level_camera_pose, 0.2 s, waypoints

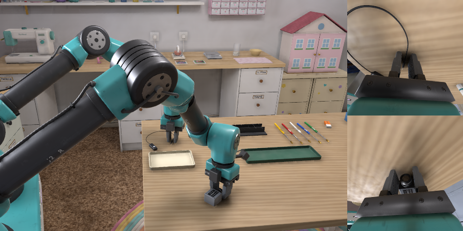R 155 613 789, 0 100 0, 73 0 -68, 35. L -1 619 1151, 0 100 0, 97 0 -24, 20. Camera 1433, 0 41 91, 100 0 0
R539653447500600500573500432035 L500655538500600500597500476020

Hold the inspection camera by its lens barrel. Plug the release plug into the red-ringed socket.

R539654447 L500656538
